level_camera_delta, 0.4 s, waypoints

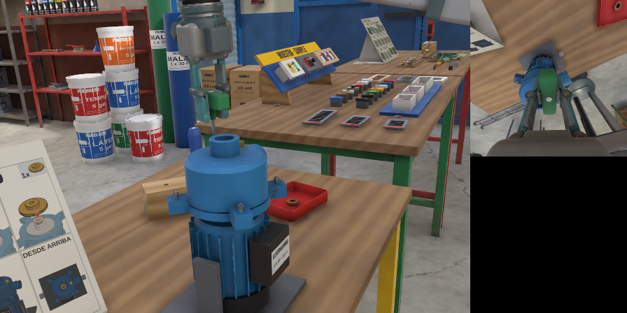R -44 147 684, 3 100 1, 84 -3 54, 20. Base. Camera 451, -2 31 95, 100 5 0

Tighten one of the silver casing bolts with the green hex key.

R501502499499625501492 B500500500
